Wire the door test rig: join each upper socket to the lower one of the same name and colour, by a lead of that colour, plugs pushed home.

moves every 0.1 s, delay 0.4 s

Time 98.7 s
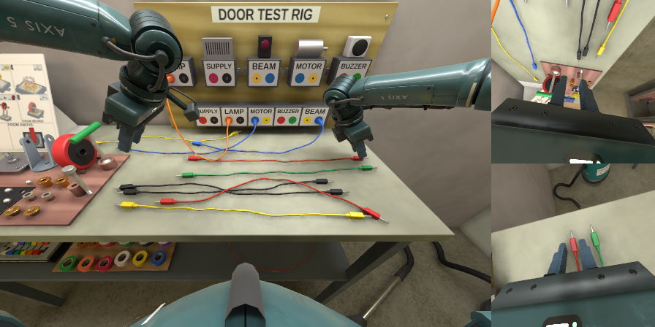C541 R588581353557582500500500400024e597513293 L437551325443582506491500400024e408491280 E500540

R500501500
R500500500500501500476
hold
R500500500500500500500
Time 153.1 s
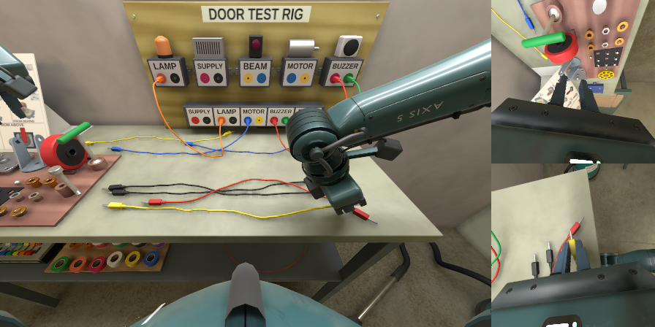C541 R554576305557582507512500401011e589498289 L379536330449582526455501411024e372516252 E500540

R498489534500481499500 L483487533502494500500
R499490535500481499500 L482494534501494500500
R499492535500480500500 L482503534501493500500
R498493535500480500500e508504497 L483512533502493500500
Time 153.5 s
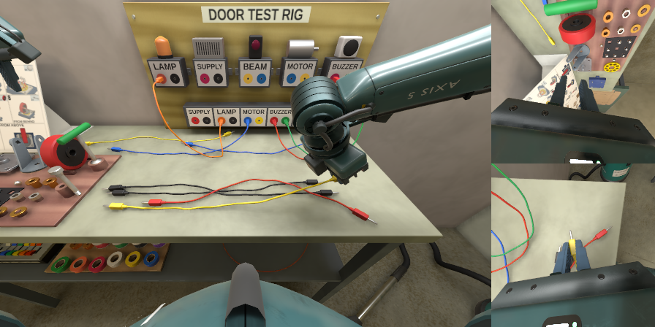C541 R553568318552582523540500408011e591496286 L373526342447582522464503407024e379507260 E500540

R498495535500481500500e506504499 L484521529502494500500
R498497536501481500500e507507501 L485527526502494500500
R498499536501480500500e508509502 L488531523501493501500
R498501536500480500500e507510502 L490534519501493501500
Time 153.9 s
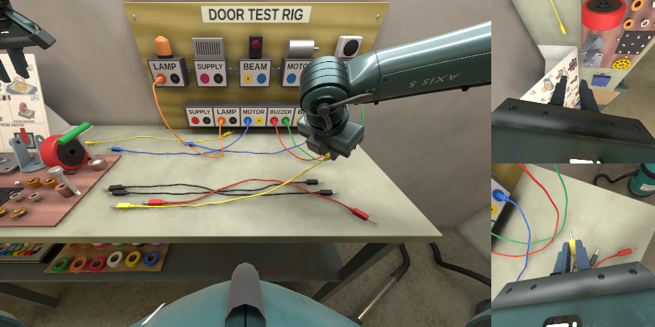C541 R552564333544582537565500424011e595498285 L365524356446582518474504404024e389504274 E500540

R498501536500481500500 L492536513502494500500
R498502535500481500500 L494538509502494500500
R498503535500480500500 L497539506502493500500
R498505535500480500500 L498538503501494500500
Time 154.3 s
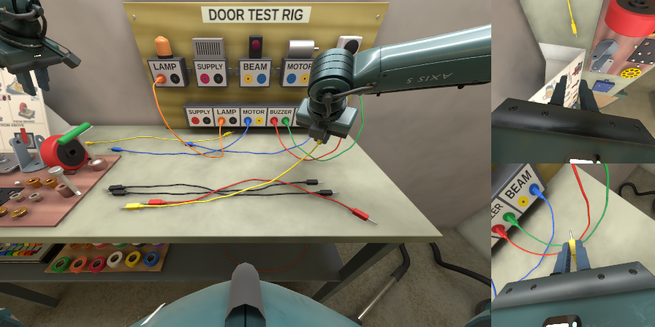C541 R551563349531581549584500446011e597501285 L360536367444582514484506402024e396509286 E500540

R498506535501481500500 L498536501501494500500
R498507532501482500500 L499532501501495500500
R499509527500485500500 L500526502501496500500
R500510521500490500500 L500520502501497500500
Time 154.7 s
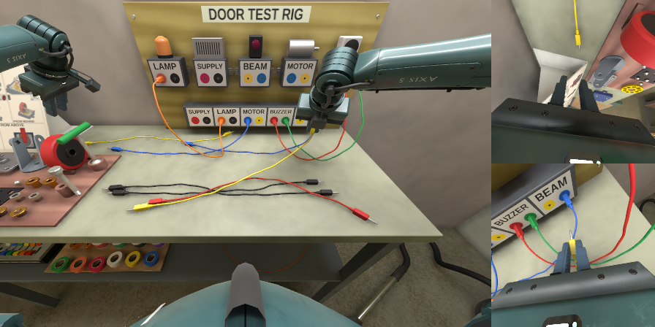C541 R550565365516582555596500473011e599506287 L358553371443582511494509401024e398517291 E500540

R500508515501494500500 L500514501
R499505509 L500510500500499500500
R499503504 L500505500
hold
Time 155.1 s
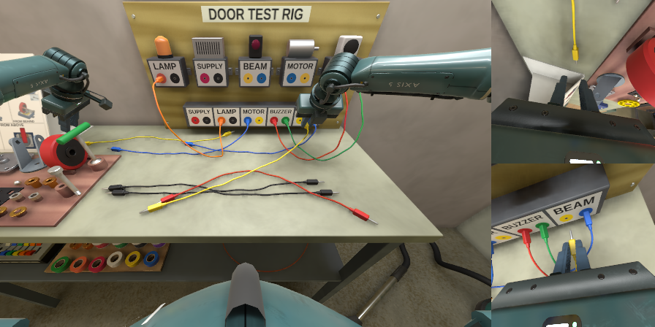C541 R550568378502582558600500497011e600513291 L357566372442581508501510401024e397523293 E500540

hold
hold
hold
R500500502499499500500 L499507502498503500503
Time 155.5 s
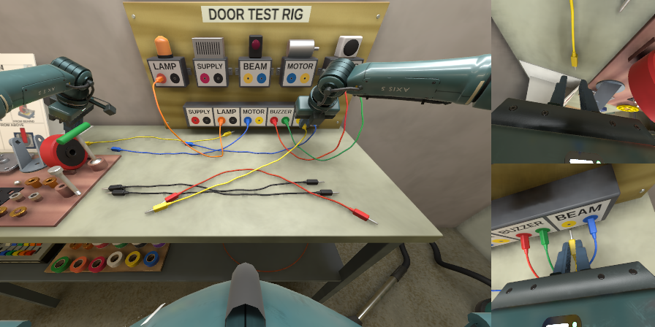C541 R550570381500581559600500500011e599515293 L357570372442581507502510401024e398525293 E500540

R500500504498498500500 L498515505496507500500
R499501505e496498502 L498521506494509500500
R500501504 L500522504494509500500
R500500505 L500519503496507500500
R500500506 L499516501497504500500
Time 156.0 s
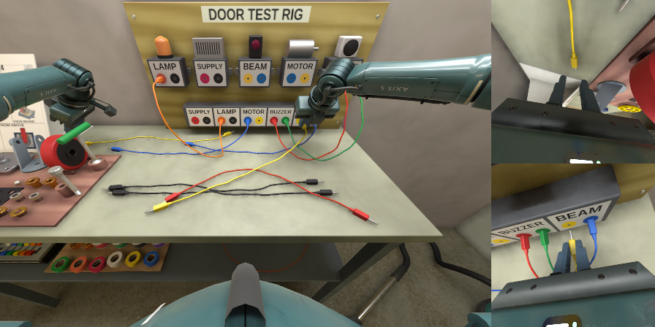C541 R550570382500582558600500501011e598515293 L357572373443582507499508400027e398526294 E500540

R500500509 L500512500498502500500
R500500510501500500500 L500507500
R500499507 L500504500
L500504500500500500500
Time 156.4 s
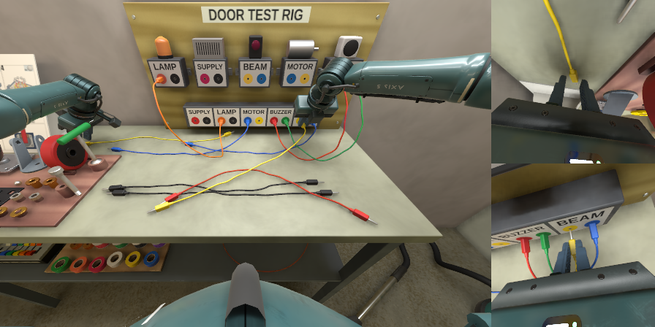C541 R550571384499582557600500502011e597515294 L356580375443582508487501401027e399531296 E500540

R500499504
hold
L500504500499500499473
R500500508502500500500
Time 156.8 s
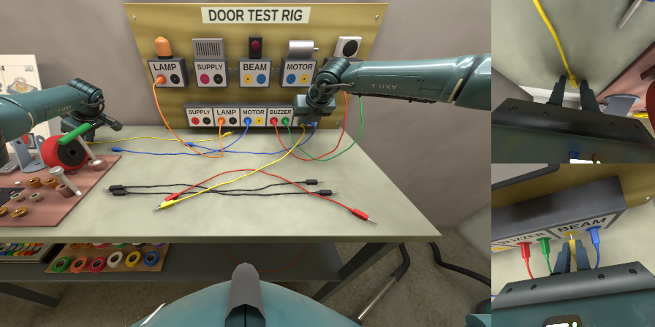C541 R550571387499582557600500502011e595516296 L356582375443582508486500401027e400532297 E500540

R500501512503500500500
R500502513505500500500
R500502513506500500500 L499505498
R501502514506500501500
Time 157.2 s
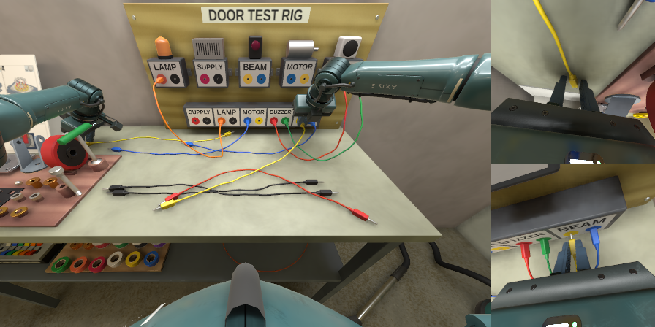C541 R550571387499582557600500502011e595516296 L356582375443582508486501401026e399532297 E500540

R501502513504500501500
R501502513499500500500
R500501514496500500500
R500502512497500500500
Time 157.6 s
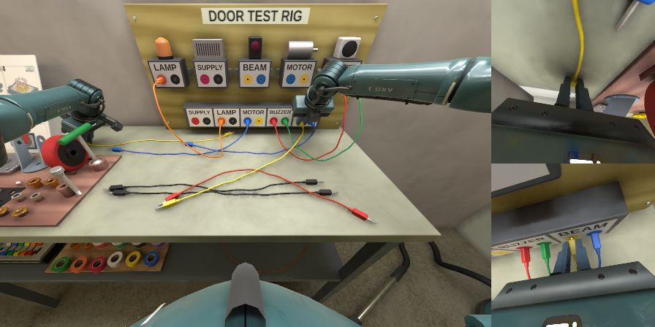C541 R549571389499580560600500502011e594517297 L357582375443582509486501401011e399532297 E500540

R500502513501499500500
R500503514505499500500
R500503515508500500500
hold
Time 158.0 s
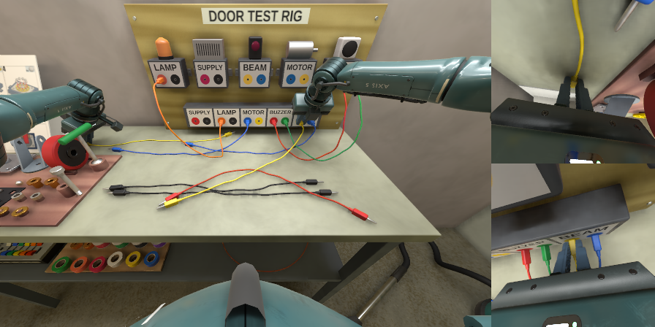C541 R550571390499583556600500502011e593518298 L357582375443582509486501401011e399532297 E500540

R500503515
hold
hold
R500501508502500501500 L501493501499500500500
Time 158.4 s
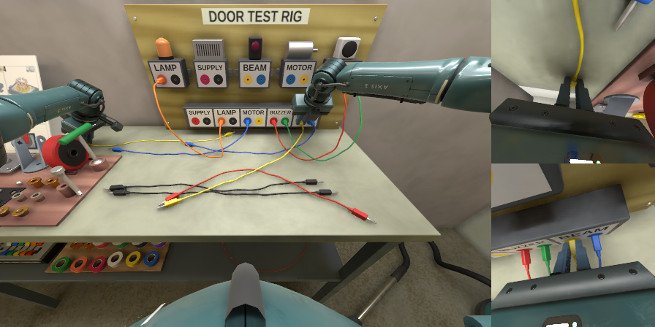C541 R550571391500582558600499501011e593518299 L357582375443582509486501401011e399532297 E500540

R500500501500500501513 L504481501499501500500
R500499500 L509465501500504500500
L514455500500506500500
L519450498500506500500
R501499499 L522452496500507500500
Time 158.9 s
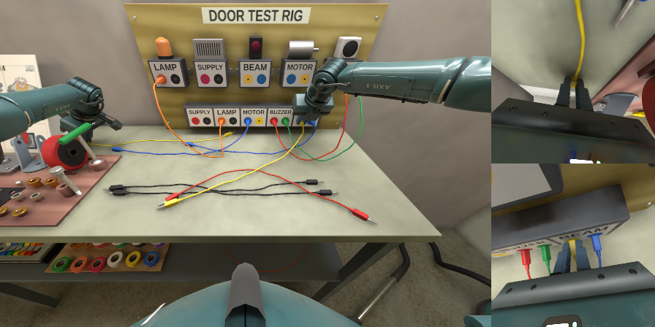C541 R550571390499582557600500501011e593518298 L357581375443582508486500401011e399531297 E500540

R500494496 L525456491500507500500e495472484
R500488490 L528459485500507500500
R502483482500502500500 L530463479500507500500
R504481474500504500500e512483484 L531466475500508499500
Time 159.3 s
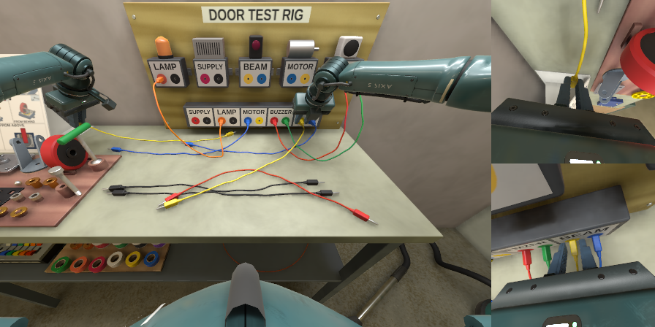C541 R550571390499582557600500501024e594517297 L364561374444582513477500403011e397522292 E500540

R505483467500506500500 L532469473499508499500
R506486462499508500500 L533471471499507500500
R508490461499509500500 L534473470500507500500
R509491461500509499500 L534473470500507500500
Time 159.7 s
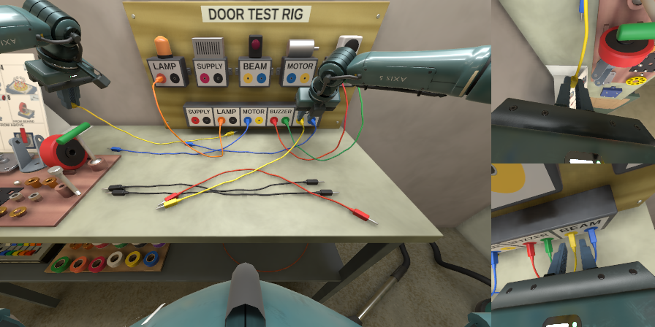C541 R550565384500582558600500500024e596514294 L376543367446582520466500406011e393510284 E500540

R509492461500508499500 L533474469500507499500
R509492461499508500500 L534474469499507499500
R509493460499509500500e512492480 L534474470499507500500e502485486
R509493460499509500500 L535474471500507500500
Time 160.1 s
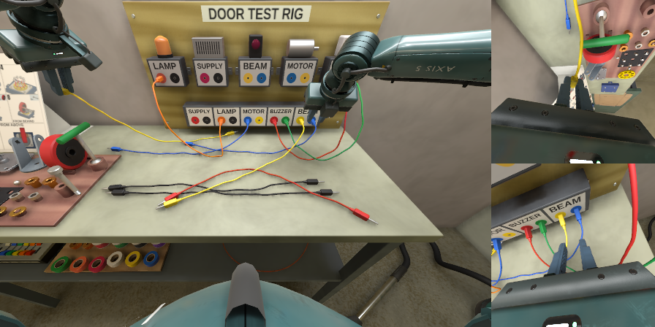C541 R553559368507582557599500488024e603508286 L391530354448581526455500411011e389504274 E500540

R508492461500509500500 L534474471500507499500
R508492461500509500500 L535474471499508499500
R508493464499508500500 L536473472499508500500
R507494468499507500500 L536473472500507500500
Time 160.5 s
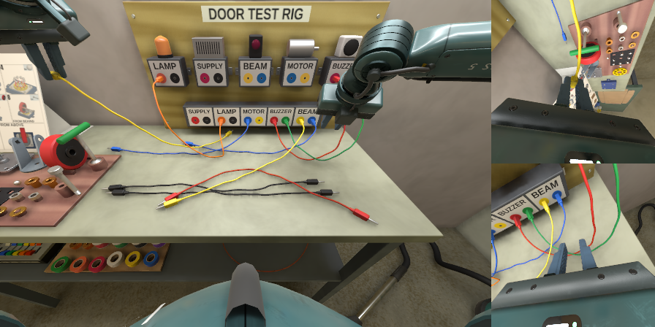C541 R557555350514582556597500475024e610505277 L406519340451581532446500416011e388499267 E500540

R505495473499506500500e505496487 L536473473500507500500e514481491
R504496479499504500500e504496489 L535473473500507500500e517478488
R504498485500503500500 L536473474499507500500e520477485
R503499490 L537474475499508499500e523477484
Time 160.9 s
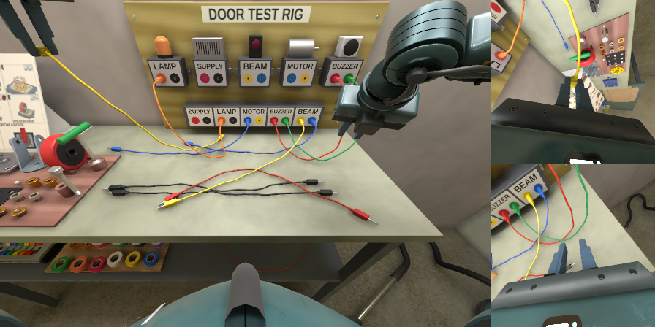C541 R560552336520582554594500465024e615504269 L419509329455582536437500422011e391492263 E500540

L539474476500508499500e525478484
L540475478500507500500e527479487
L543479482500507500500e530481492
L546485487500508500500e531485497
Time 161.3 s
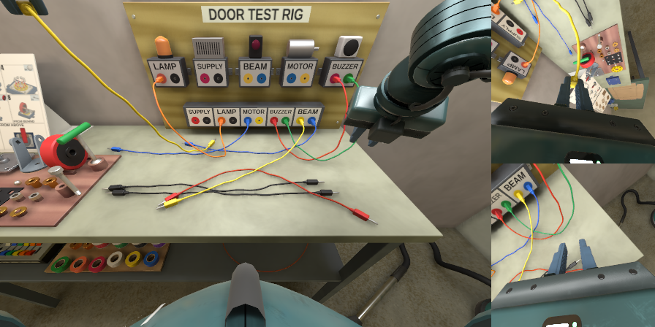C541 R563550326524582553591500458024e617503264 L437496315460582541428500431011e399483258 E500540

R500500500 L547496499500508500500e531490505
L546508511500508500500e529494513
L538520523500507499500e521499519
L531528530500508499500
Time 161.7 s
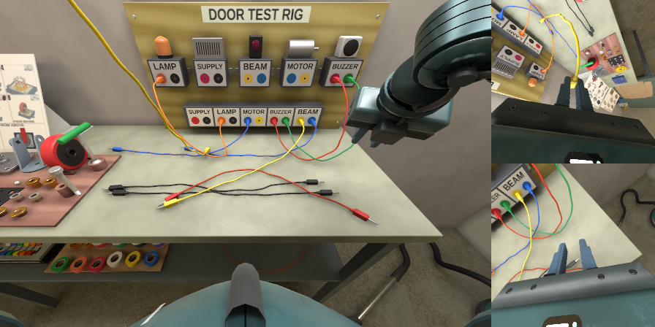C541 R563550325524582552591500458024e617503263 L455486306465582546421500439011e411474252 E500540

L526533532500508500500
L524535532500508500500
L523535532501508499500
L522536531501508499500e510509521
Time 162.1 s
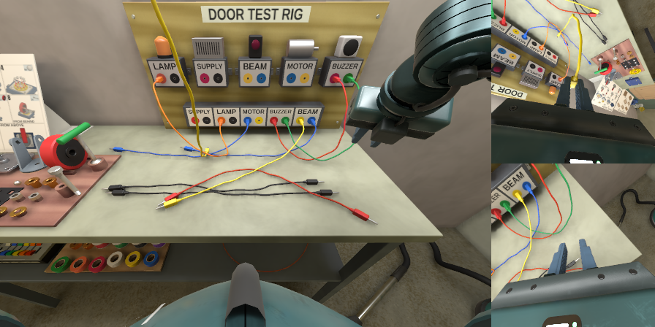C541 R563550325524582552591500458024e617503263 L472489311470582549415500447011e423471257 E500540

L521537531500508500500
L521537531500507500500
L520537531500507500500
L519537530500508500500
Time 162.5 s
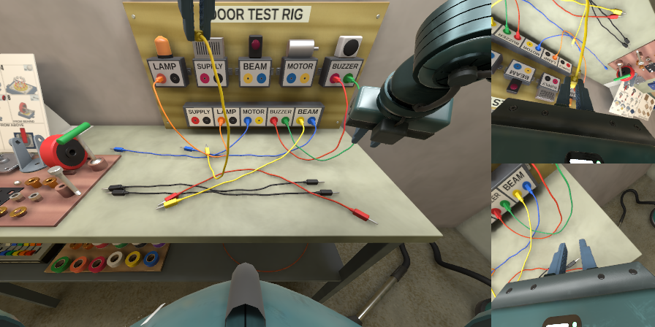C541 R563550325524582552591500458024e617503263 L484506327477582553409500459011e428475268 E500540

L519537530501508499500
L519539530501508499500
L519539530500508500500e515518520
L520538530500508500500
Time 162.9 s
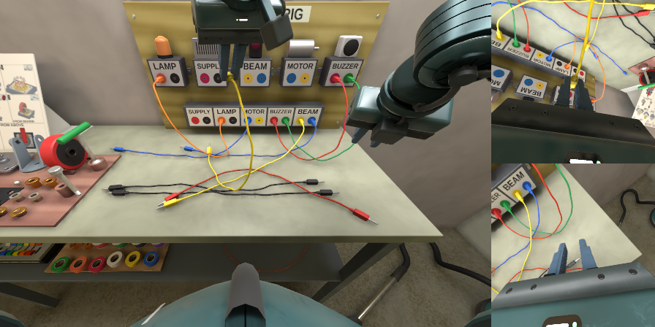C541 R563550325524582552591500458024e617503263 L493522340482582554405499470011e433480279 E500540

L519538530500507500500
L518538531500507499500
L517536530501508499500
L515533529501507500500
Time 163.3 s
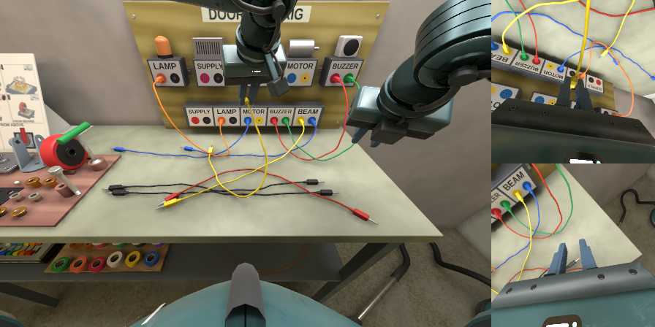C541 R563550325524582552591500458024e617503263 L502539354489582556402500481011e439488289 E500540

L512529527500506500500
L509524525500505500500
L505518522
L502514519501502500500
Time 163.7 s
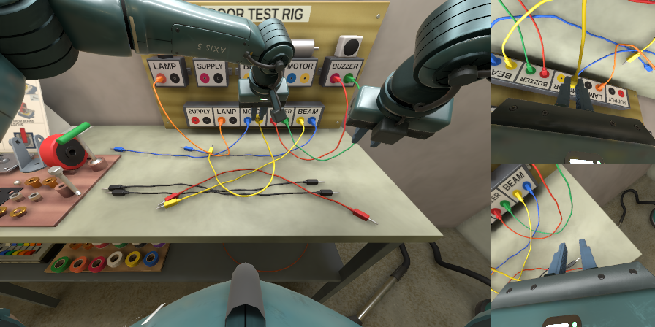C541 R563550325524582552591500458024e617503263 L510555367496582557400500492011e446499297 E500540

L500510514
L500507510500501500500
L500503505
hold
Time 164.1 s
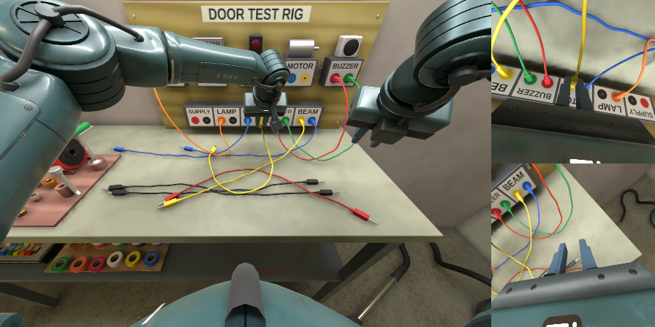C541 R563550325524582552591500458024e617503263 L513565377499582557400500498011e452509303 E500540

hold
hold
hold
L500500504
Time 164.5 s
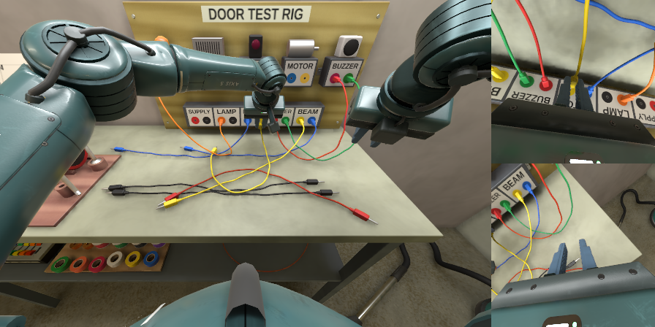C541 R563550325524582552591500458024e617503263 L513568381500582558400500500011e454513304 E500540

L500501508501501500500
L500502508
L500501507
L500500509
L500501510501500499500
L500500507
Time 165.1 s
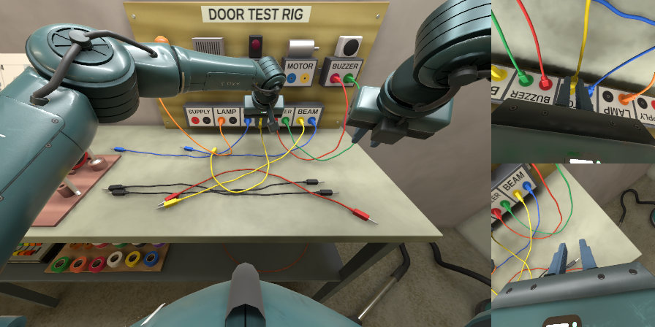C541 R563550325524582552591500458024e617503263 L513568382500582558400500500011e454514304 E500540

L500499505501500500500
hold
L500500503
L500500503
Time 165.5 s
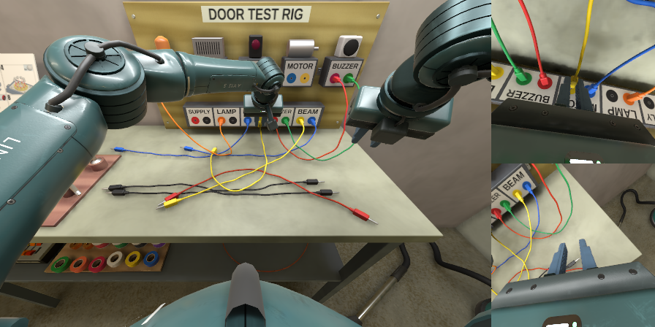C541 R563550325524582552591500458024e617503263 L513568386500581558400500500011e456517305 E500540

L500500506
L500501510502500500500
L500502512505500500500
L500503513506501500500
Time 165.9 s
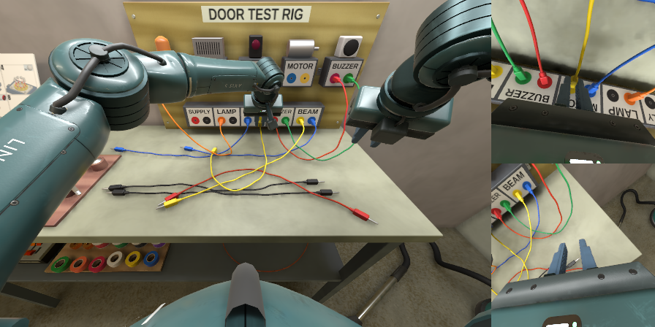C541 R563550325524582552591500458024e617503263 L513568387500581558400500500011e457517305 E500540

R500501502499500500500 L500503514505501499500
L499503515
L499502516500501499500
L499502516496501499500
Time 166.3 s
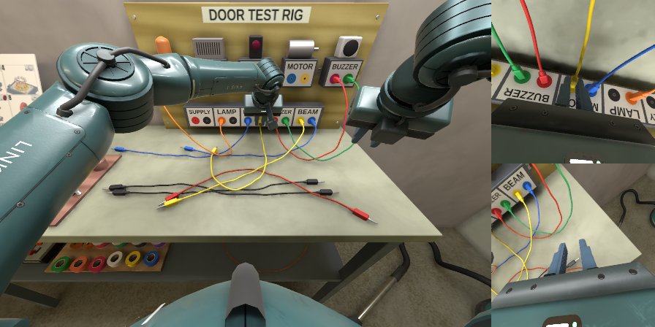C541 R563550325524582553591500458024e617503264 L513568388500581559400500500011e458518306 E500540

L500502514
L500503514
L500504515505501499500
L500504516507501499500
